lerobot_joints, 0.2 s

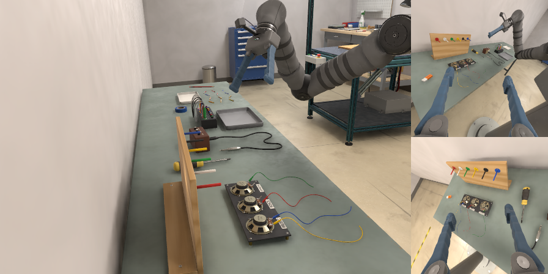R joints 4 54 43 123 -143 127 -26, 432 -473 291, 64 28 -72, 7 -95 -31, 124. L joints 20 35 -3 136 -109 89 -43, 392 79 296, 16 -94 -29, -97 -20 11, 124. Camera 1100 205 505, -55 -75 -37, -79 61 -6
{"right_j1.pos": 3.6, "right_j2.pos": 54.3, "right_j3.pos": 43.4, "right_j4.pos": 123.4, "right_j5.pos": -142.6, "right_j6.pos": 127.3, "right_j7.pos": -26.3, "right_grip.pos": 100, "left_j1.pos": 19.6, "left_j2.pos": 34.6, "left_j3.pos": -3.0, "left_j4.pos": 135.9, "left_j5.pos": -109.4, "left_j6.pos": 89.0, "left_j7.pos": -43.1, "left_grip.pos": 100}

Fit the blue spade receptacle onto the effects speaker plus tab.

{"right_j1.pos": 14.1, "right_j2.pos": 60.0, "right_j3.pos": 22.5, "right_j4.pos": 125.1, "right_j5.pos": -145.3, "right_j6.pos": 123.4, "right_j7.pos": -7.6, "right_grip.pos": 100, "left_j1.pos": 19.5, "left_j2.pos": 34.6, "left_j3.pos": -2.9, "left_j4.pos": 135.9, "left_j5.pos": -109.3, "left_j6.pos": 88.9, "left_j7.pos": -43.2, "left_grip.pos": 100}
